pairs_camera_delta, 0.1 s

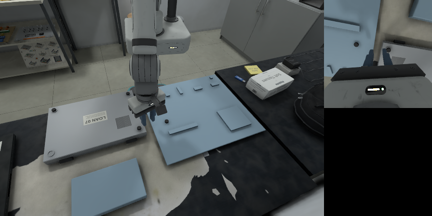R -50 43 579, -3 65 76, -81 42 -40, 26. Base. Camera 536, 3 -65 -76

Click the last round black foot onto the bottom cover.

position x=+45 y=-13 z=+15 rotation rx=+0.2 ry=+0.1 rz=-0.1 | base forward=+0 left=+0 turn_left=+0.0
